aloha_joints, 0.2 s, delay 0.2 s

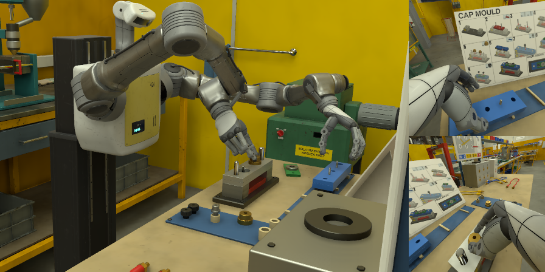R joints 118 42 -103 122 -107 97 13, 549 -115 97, 63 13 -76, 20 -98 0, 12, tips 15 31 134, 16 70 135, 7 49 68, -11 47 60. L joints 70 43 -43 76 -109 64 -135, 750 52 92, -4 -46 -89, -100 9 0, 71, tips 12 -7 134, 25 -95 135, 6 -95 135, -12 -95 131. Torso joints 566. Base. Camera 963 -1408 484, -39 89 -24, 91 41 3
[1.214, 0.745, -0.751, 1.334, -1.906, 1.112, -2.349, 0.68, 0.012, -0.007, 0.134, 0.025, -0.095, 0.135, 0.006, -0.095, 0.135, -0.012, -0.095, 0.131, 2.054, 0.725, -1.798, 2.125, -1.875, 1.701, 0.223, 0.12, 0.015, 0.031, 0.134, 0.016, 0.070, 0.135, 0.007, 0.049, 0.068, -0.011, 0.047, 0.060, 0.566, 0.000, 0.000, 0.000]

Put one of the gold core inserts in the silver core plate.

[1.215, 0.746, -0.751, 1.334, -1.904, 1.112, -2.349, 0.68, 0.012, -0.007, 0.134, 0.025, -0.095, 0.135, 0.006, -0.095, 0.135, -0.012, -0.095, 0.131, 2.040, 0.705, -1.807, 2.111, -1.868, 1.707, 0.254, 0.00, 0.014, 0.045, 0.130, 0.019, 0.058, 0.132, 0.007, 0.048, 0.068, -0.011, 0.047, 0.060, 0.566, 0.000, 0.000, 0.000]
